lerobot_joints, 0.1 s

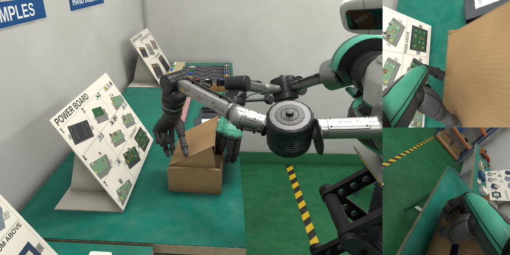R joints 61 39 -52 111 77 -75 -33, 465 -33 66, 15 -2 -99, 3 100 -2, 14, tips 15 32 124, 24 61 125, 6 62 125, -10 40 66, -21 39 59. L joints 91 2 -66 45 68 -87 -14, 620 0 94, -22 35 -91, -55 72 41, 96, tips 12 11 123, 23 -99 126, 7 -102 125, -10 -40 66, -22 -39 59. Torso joints 205. Base. Camera 487 858 571, 10 -90 -42, -100 -9 -3
{"right_j1.pos": 61.4, "right_j2.pos": 38.7, "right_j3.pos": -52.0, "right_j4.pos": 111.2, "right_j5.pos": 76.7, "right_j6.pos": -74.6, "right_j7.pos": -32.5, "right_grip.pos": 15, "right_thumb_x.pos": 14.6, "right_thumb_y.pos": 32.3, "right_thumb_z.pos": 124.0, "right_index_x.pos": 24.1, "right_index_y.pos": 61.3, "right_index_z.pos": 125.0, "right_middle_x.pos": 6.5, "right_middle_y.pos": 61.7, "right_middle_z.pos": 125.3, "right_ring_x.pos": -9.8, "right_ring_y.pos": 40.0, "right_ring_z.pos": 66.5, "right_little_x.pos": -21.1, "right_little_y.pos": 39.1, "right_little_z.pos": 59.3, "left_j1.pos": 91.3, "left_j2.pos": 1.6, "left_j3.pos": -66.0, "left_j4.pos": 45.1, "left_j5.pos": 67.9, "left_j6.pos": -87.4, "left_j7.pos": -14.1, "left_grip.pos": 100, "left_thumb_x.pos": 11.7, "left_thumb_y.pos": 11.0, "left_thumb_z.pos": 123.1, "left_index_x.pos": 23.0, "left_index_y.pos": -99.2, "left_index_z.pos": 125.8, "left_middle_x.pos": 6.6, "left_middle_y.pos": -101.9, "left_middle_z.pos": 125.0, "left_ring_x.pos": -9.8, "left_ring_y.pos": -40.3, "left_ring_z.pos": 65.7, "left_little_x.pos": -21.7, "left_little_y.pos": -39.0, "left_little_z.pos": 59.4, "t1.pos": 204.9, "forward.pos": 0.0, "left.pos": 0.0, "turn_left.pos": 0.0}

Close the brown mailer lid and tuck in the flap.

{"right_j1.pos": 60.1, "right_j2.pos": 39.2, "right_j3.pos": -52.6, "right_j4.pos": 111.5, "right_j5.pos": 75.0, "right_j6.pos": -73.0, "right_j7.pos": -32.8, "right_grip.pos": 15, "right_thumb_x.pos": 14.6, "right_thumb_y.pos": 32.2, "right_thumb_z.pos": 124.4, "right_index_x.pos": 24.1, "right_index_y.pos": 61.4, "right_index_z.pos": 125.0, "right_middle_x.pos": 5.8, "right_middle_y.pos": 61.7, "right_middle_z.pos": 125.3, "right_ring_x.pos": -9.9, "right_ring_y.pos": 40.2, "right_ring_z.pos": 66.6, "right_little_x.pos": -21.1, "right_little_y.pos": 39.0, "right_little_z.pos": 59.5, "left_j1.pos": 89.6, "left_j2.pos": 5.2, "left_j3.pos": -66.4, "left_j4.pos": 50.4, "left_j5.pos": 70.6, "left_j6.pos": -85.1, "left_j7.pos": -11.2, "left_grip.pos": 84, "left_thumb_x.pos": 16.8, "left_thumb_y.pos": 6.6, "left_thumb_z.pos": 124.2, "left_index_x.pos": 30.1, "left_index_y.pos": -98.8, "left_index_z.pos": 125.7, "left_middle_x.pos": 6.6, "left_middle_y.pos": -102.2, "left_middle_z.pos": 124.8, "left_ring_x.pos": -9.8, "left_ring_y.pos": -40.2, "left_ring_z.pos": 65.2, "left_little_x.pos": -21.5, "left_little_y.pos": -39.0, "left_little_z.pos": 59.4, "t1.pos": 204.2, "forward.pos": 0.1, "left.pos": 0.0, "turn_left.pos": 0.0}
